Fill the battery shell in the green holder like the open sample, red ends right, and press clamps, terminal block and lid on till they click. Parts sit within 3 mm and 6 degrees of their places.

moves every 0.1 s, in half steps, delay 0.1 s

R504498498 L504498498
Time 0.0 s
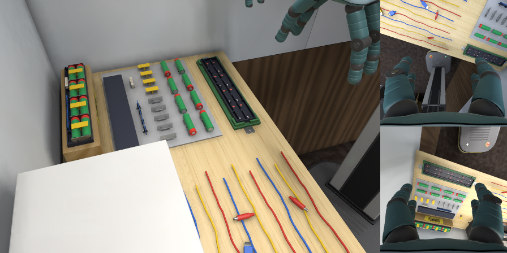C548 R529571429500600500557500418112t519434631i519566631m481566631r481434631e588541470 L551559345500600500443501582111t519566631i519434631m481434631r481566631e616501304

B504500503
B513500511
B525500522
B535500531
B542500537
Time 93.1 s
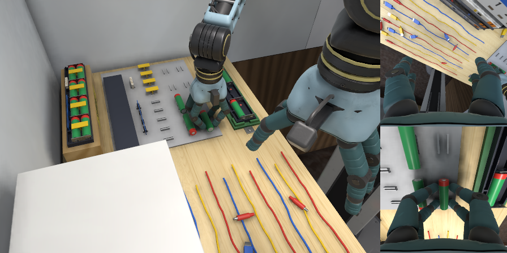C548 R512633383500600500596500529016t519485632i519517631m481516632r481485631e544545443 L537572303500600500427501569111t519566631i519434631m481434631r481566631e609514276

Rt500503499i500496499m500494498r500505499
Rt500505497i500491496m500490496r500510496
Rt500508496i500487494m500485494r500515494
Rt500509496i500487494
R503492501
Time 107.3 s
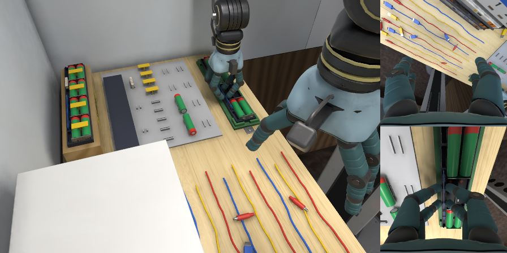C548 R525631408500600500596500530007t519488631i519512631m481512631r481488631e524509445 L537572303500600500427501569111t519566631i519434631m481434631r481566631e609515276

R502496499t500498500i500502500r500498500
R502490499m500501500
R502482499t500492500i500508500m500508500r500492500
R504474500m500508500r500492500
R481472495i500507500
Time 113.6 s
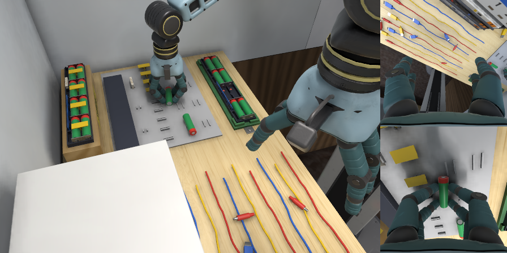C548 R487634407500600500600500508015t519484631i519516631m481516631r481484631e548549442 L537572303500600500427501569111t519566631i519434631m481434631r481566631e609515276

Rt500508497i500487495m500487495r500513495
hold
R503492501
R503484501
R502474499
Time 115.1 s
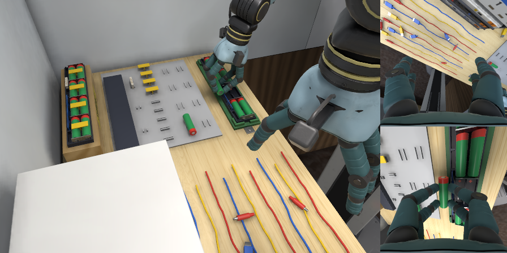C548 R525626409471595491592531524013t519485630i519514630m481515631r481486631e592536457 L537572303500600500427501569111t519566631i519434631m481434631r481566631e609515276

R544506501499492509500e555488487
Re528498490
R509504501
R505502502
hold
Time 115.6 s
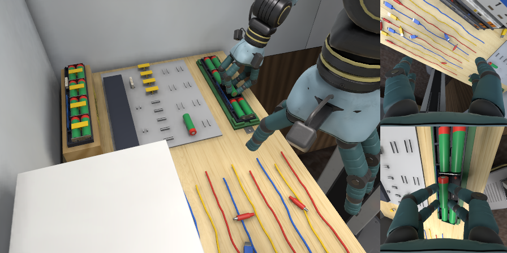C548 R531627409467594489590534527013t519485630i519514630m481515631r481486631e599534455 L537572303501600500427501569111t519566631i519434631m481434631r481566631e608515277

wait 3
R504500498
R504502498498500501500
R504508498
R504512500
R502512499
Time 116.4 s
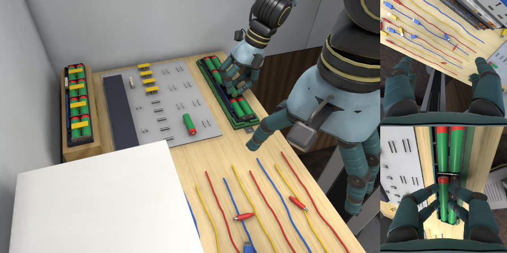C548 R531628409467594489590535527013t519485630i519514630m481515631r481486631e599535455 L537572303500600500427501569111t519566631i519434631m481434631r481566631e608515276

R503510501
R502506499
R503504501
hold
hold
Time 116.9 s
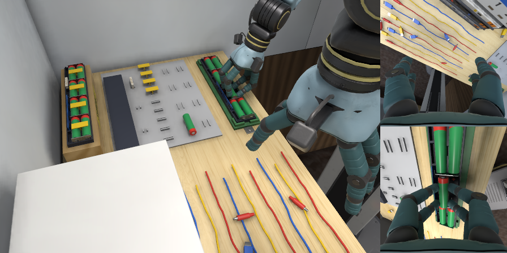C548 R531630409467594489590535527013t519485630i519514630m481515631r481486631e599536454 L537572303500600500427501569111t519566631i519434631m481434631r481566631e608515276

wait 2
Rt500505498i500492497m500490496r500509496
Rt500502499i500497499m500497499r500503499
Rt500499500i500501500m500501500r500499500
Rt500498500i500502500m500502500r500498500
R502498499
R502494499m500501500
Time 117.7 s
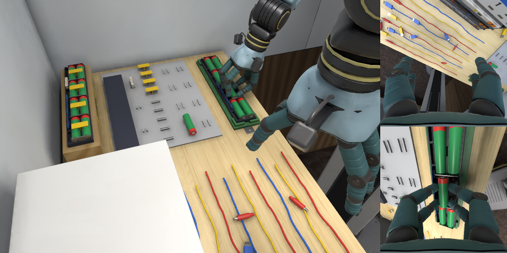C548 R531630409467594489590535527016t519483630i519516630m481516631r481483631e599536454 L537572303500600500427501569111t519566631i519434631m481434631r481566631e608515277

R502486499t500497500i500504500m500504500r500497500
R502478499i500503500e513494499
R499472498i500503500r500496500e515498494
R484474483502500495500t500498500i500502500m500502500e492516492
R463480459505500487500i500502500e451542492
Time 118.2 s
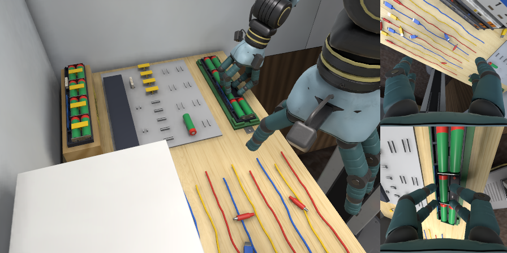C548 R531627409467594489590535526022t519480630i519519630m481520631r481481631e600535454 L537572303500600500427501569111t519566631i519434631m481434631r481566631e608515276

R432488431508500477500m500501500e398576480
R409494408510500472500e357596461
R396498398510500467500m500501500e337596434
R397500400512500467500e338582414
R413502413510500472500e362558411
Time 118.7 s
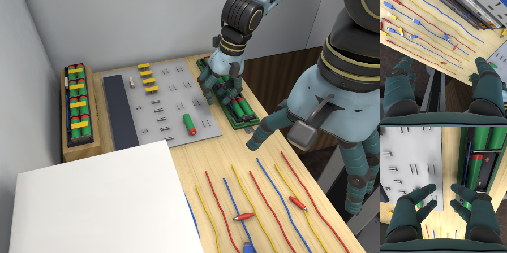C548 R514626392486599495595515528026t519479630i519521630m481521631r481479631e571554444 L537572303500600499427501569111t519566631i519434631m481434631r481566631e608515276

R431506429508498477500e391538418
R454506454505498485500
R474504474
R489504489501500497500
R498502494
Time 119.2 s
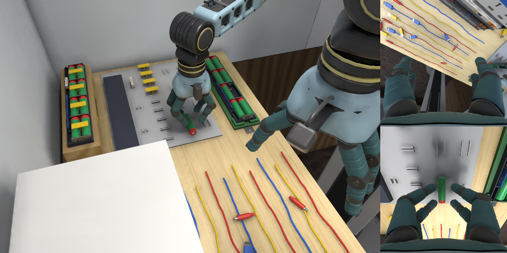C548 R501628380500600500596500529026t519479630i519521630m481522631r481479631e556559432 L537572303500600500427501569111t519566631i519434631m481434631r481566631e609515276

hold
hold
hold
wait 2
R503510501
R504520500
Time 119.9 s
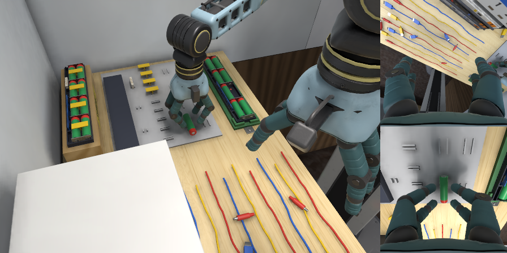C548 R501628379500600500596500529026t519479630i519521630m481522631r481479631e555559432 L537572303500600500427501569111t519566631i519434631m481434631r481566631e609515276

R504524498
R502522499
R502516499
R503510501t500505500i500496500m500494500r500505500
Rt500501500i500499500m500498499r500502499
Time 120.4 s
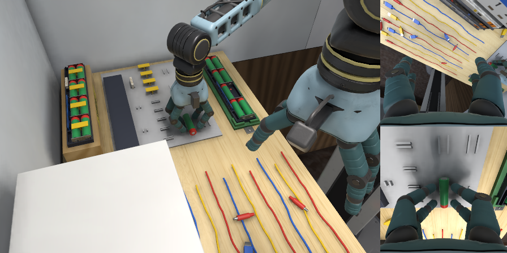C548 R501633379500600500596500529026t519479630i519521630m481522631r481479631e555560430 L537572303500600500427501569111t519566631i519434631m481434631r481566631e609515276

Rt500503499i500494499m500493498r500507498
Rt500504500i500497500m500496500r500504500
Rt500503501i500497501r500503501
Rt500502501i500497501m500503501r500499501
Rt500504501i500501501r500497501
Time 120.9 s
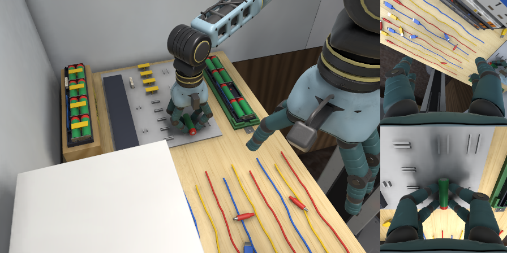C548 R501633379500600500596500529016t519484631i519517631m481516631r481484631e555560430 L537572303500600500427501569111t519566631i519434631m481434631r481566631e609515276

Rt500501499i500498499m500498499r500502499
Rt500504498i500493497m500491498r500508498
Rt500506497i500487495m500486496r500513496
Rt500508497i500487495m500487496r500512496
R503492501
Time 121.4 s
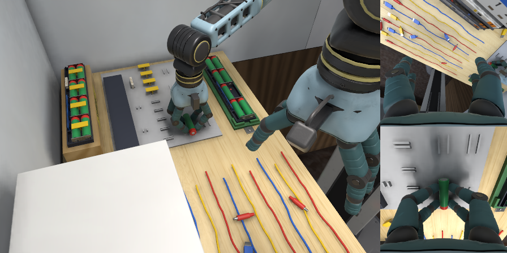C548 R501633379500600500596500529013t519485630i519515630m481515631r481486631e555560430 L537572303500600500427501569111t519566631i519434631m481434631r481566631e609515276

R503486501
R503476501
R504468500500504500500
R509466505499522503500e516502506
R516468513497544503500e535508505
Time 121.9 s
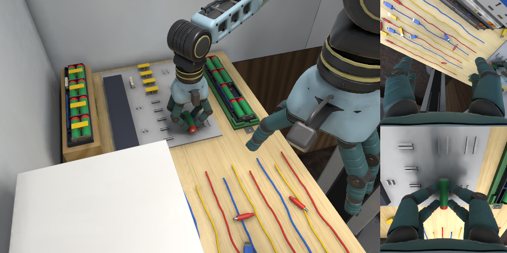C548 R501629379500600500596500527013t519486630i519515630m481515631r481486631e556559432 L537572303500600500427501569111t519566631i519434631m481434631r481566631e609515276

R528476525495570504500e561514505
R538482534493590505500e581516502
R549490544492608506500e605516497
R559496551489622505500e623512487
R564500558486630504500e636506473
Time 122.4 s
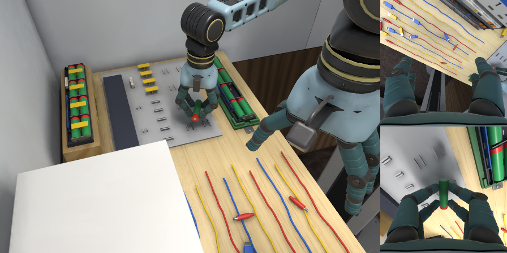C548 R508625386495600496594503466013t519486630i519515630m481515631r481486631e576562432 L537572303501600500427501569111t519566631i519434631m481434631r481566631e609515276

R567500561484634504500e641498458
R567500561482636503500e638490441
R566500559480638500500e626482434
R564500558478636499500e602470463
R558502554477632497500e579458501
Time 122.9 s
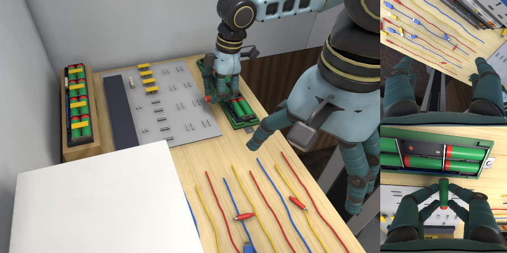C548 R522625399487599491518494402013t519486630i519515630m481515631r481486631e605559422 L537572303500600500427501569111t519566631i519434631m481434631r481566631e608515277

R551500548475626498500e559450531
R546500541474618496500e548450536
R539502536474610494500e538456529
R533504527475600493500e528464521
R525506522480588493500e519474514
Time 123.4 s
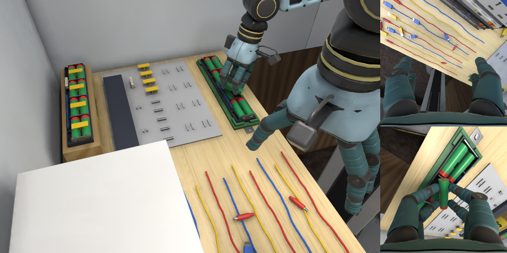C548 R532625408480597488433477429013t519486630i519515630m481515631r481486631e616549427 L537572303500600500427501569111t519566631i519434631m481434631r481566631e608515277

R520508516482574494500e511478517
R513506510487556495500e504486516
R509506505490540496500e501494508
R505504502495522498500
R503502501497510499500
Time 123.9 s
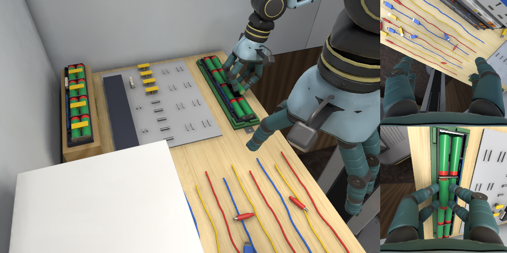C548 R535627411478597487408475471013t519486630i519515630m481515631r481486631e618547430 L537572303500600500427501569111t519566631i519434631m481434631r481566631e608515277

hold
hold
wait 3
R503502501
R503506501
R503510501
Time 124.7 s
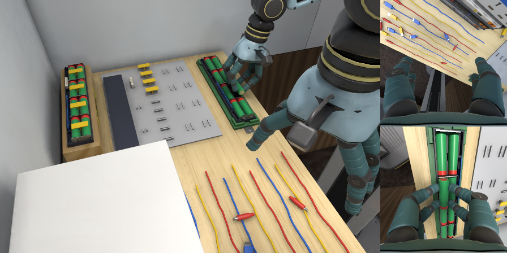C548 R535627411478597487407475473013t519486630i519515630m481515631r481486631e618547429 L537572303500600500427501569111t519566631i519434631m481434631r481566631e608515277

R503512501
R503512501
R503510501
R503508503502500499500
R502504504t500506498m500494498r500505498
